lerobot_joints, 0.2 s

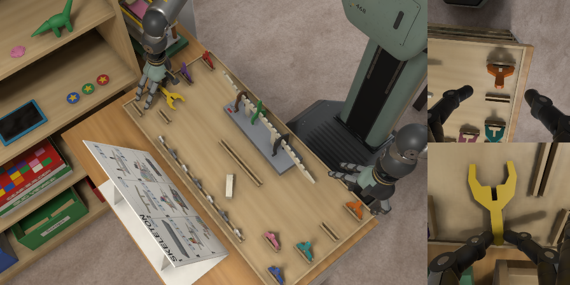R joints 97 41 -116 67 -70 9 106, 639 -395 49, 6 -5 -100, 98 20 5, 10, tips 0 -15 144, 23 90 140, 0 13 146, -23 84 142. L joints 117 65 -120 126 -75 3 59, 441 313 123, 9 -4 -100, 0 100 -4, 66, tips 0 43 145, 23 -102 130, 0 -41 147, -23 -102 129. Torso joints 683. Base. Camera 971 438 1258, -25 -40 -88, -79 61 -5
{"right_j1.pos": 96.9, "right_j2.pos": 40.9, "right_j3.pos": -116.5, "right_j4.pos": 66.8, "right_j5.pos": -69.8, "right_j6.pos": 8.9, "right_j7.pos": 106.0, "right_grip.pos": 8, "right_thumb_x.pos": 0.0, "right_thumb_y.pos": -15.0, "right_thumb_z.pos": 144.5, "right_index_x.pos": 23.0, "right_index_y.pos": 89.7, "right_index_z.pos": 139.6, "right_middle_x.pos": 0.0, "right_middle_y.pos": 12.6, "right_middle_z.pos": 146.1, "right_ring_x.pos": -23.0, "right_ring_y.pos": 83.6, "right_ring_z.pos": 142.3, "left_j1.pos": 116.8, "left_j2.pos": 65.2, "left_j3.pos": -119.7, "left_j4.pos": 125.7, "left_j5.pos": -74.6, "left_j6.pos": 2.7, "left_j7.pos": 58.8, "left_grip.pos": 52, "left_thumb_x.pos": 0.0, "left_thumb_y.pos": 42.7, "left_thumb_z.pos": 145.1, "left_index_x.pos": 23.0, "left_index_y.pos": -102.2, "left_index_z.pos": 129.5, "left_middle_x.pos": 0.0, "left_middle_y.pos": -40.8, "left_middle_z.pos": 146.9, "left_ring_x.pos": -23.0, "left_ring_y.pos": -102.5, "left_ring_z.pos": 129.1, "t1.pos": 683.1, "forward.pos": 0.0, "left.pos": 0.0, "turn_left.pos": 0.0}

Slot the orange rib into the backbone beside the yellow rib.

{"right_j1.pos": 98.7, "right_j2.pos": 40.8, "right_j3.pos": -118.6, "right_j4.pos": 67.5, "right_j5.pos": -69.4, "right_j6.pos": 10.3, "right_j7.pos": 106.7, "right_grip.pos": 0, "right_thumb_x.pos": 0.0, "right_thumb_y.pos": -10.7, "right_thumb_z.pos": 142.8, "right_index_x.pos": 23.0, "right_index_y.pos": 91.6, "right_index_z.pos": 138.3, "right_middle_x.pos": 0.0, "right_middle_y.pos": 5.2, "right_middle_z.pos": 143.4, "right_ring_x.pos": -23.0, "right_ring_y.pos": 82.9, "right_ring_z.pos": 142.7, "left_j1.pos": 116.9, "left_j2.pos": 65.2, "left_j3.pos": -119.7, "left_j4.pos": 125.7, "left_j5.pos": -74.7, "left_j6.pos": 2.8, "left_j7.pos": 58.8, "left_grip.pos": 53, "left_thumb_x.pos": 0.0, "left_thumb_y.pos": 42.9, "left_thumb_z.pos": 145.1, "left_index_x.pos": 23.0, "left_index_y.pos": -101.5, "left_index_z.pos": 130.0, "left_middle_x.pos": 0.0, "left_middle_y.pos": -41.2, "left_middle_z.pos": 146.8, "left_ring_x.pos": -23.0, "left_ring_y.pos": -102.6, "left_ring_z.pos": 129.0, "t1.pos": 682.5, "forward.pos": 0.0, "left.pos": 0.1, "turn_left.pos": 0.0}
